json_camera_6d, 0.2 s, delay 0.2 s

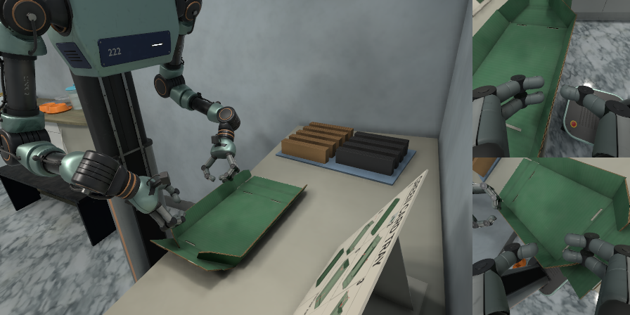R -140 131 752, 60 43 67, 22 71 -66, 32, tips 0 -25 129, 12 24 130, -12 22 130. L -60 77 964, -15 91 -39, -90 4 43, 20, tips 0 20 130, 12 -17 131, -12 -16 130. Base. Camera 547, -9 -90 -43
{"right": {"position": [-0.140, 0.131, 0.752], "rotation": [0.766, -0.548, -0.337, 0.219, 0.715, -0.664], "gripper": 0.032, "thumb": [0.000, -0.025, 0.129], "index": [0.012, 0.024, 0.130], "middle": [-0.012, 0.022, 0.130]}, "left": {"position": [-0.060, 0.077, 0.964], "rotation": [-0.401, -0.414, -0.817, -0.904, 0.037, 0.425], "gripper": 0.020, "thumb": [0.000, 0.020, 0.130], "index": [0.012, -0.017, 0.131], "middle": [-0.012, -0.016, 0.130]}, "base": [0.000, 0.000, 0.000]}

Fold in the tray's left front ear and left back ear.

{"right": {"position": [-0.143, 0.124, 0.784], "rotation": [0.635, -0.756, -0.159, 0.453, 0.531, -0.717], "gripper": 0.026, "thumb": [0.000, -0.022, 0.129], "index": [0.012, 0.021, 0.130], "middle": [-0.012, 0.020, 0.130]}, "left": {"position": [-0.051, 0.062, 0.972], "rotation": [-0.119, -0.359, -0.926, -0.985, -0.074, 0.156], "gripper": 0.037, "thumb": [0.000, 0.029, 0.130], "index": [0.012, -0.029, 0.131], "middle": [-0.012, -0.029, 0.130]}, "base": [0.000, 0.000, 0.000]}
